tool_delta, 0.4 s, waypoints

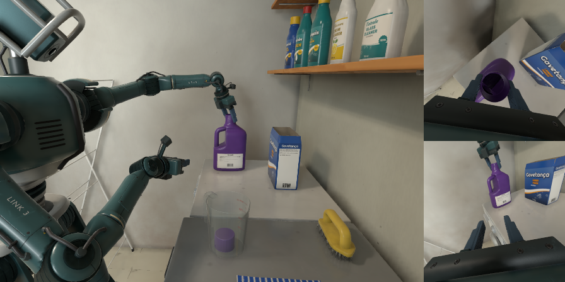R -111 301 831, 38 20 90, 92 0 -39, 42. L 96 209 1200, 35 91 23, 54 1 -84, 52. Camera 474, 0 26 97, 100 0 0

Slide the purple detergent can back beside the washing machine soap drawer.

R501499498500500500500 L500499500499501500490
